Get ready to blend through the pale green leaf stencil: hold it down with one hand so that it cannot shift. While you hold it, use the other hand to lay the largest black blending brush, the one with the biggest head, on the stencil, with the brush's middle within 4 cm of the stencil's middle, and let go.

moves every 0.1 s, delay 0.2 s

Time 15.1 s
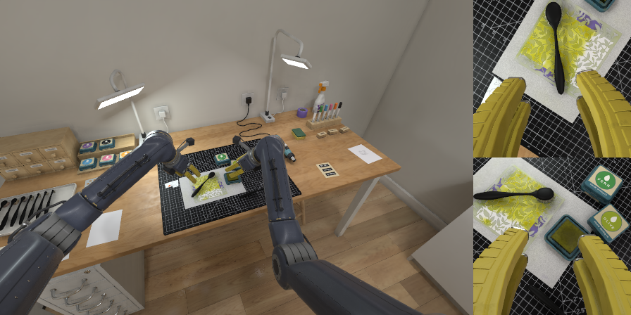C541 R496652405449576541563500578051e534639300 L448654396522591535584500446052e387615306

hold
hold
hold
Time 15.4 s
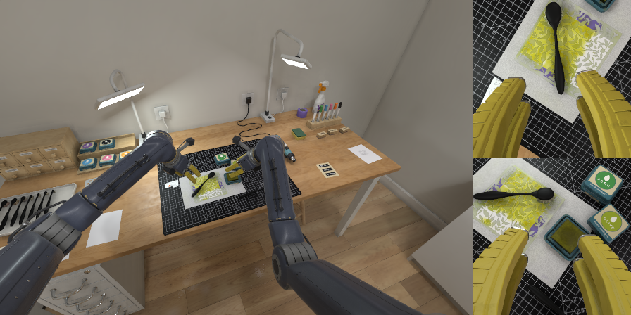C541 R496652405449576541563500578051e534639301 L448654396522591535584500446052e387615306

done
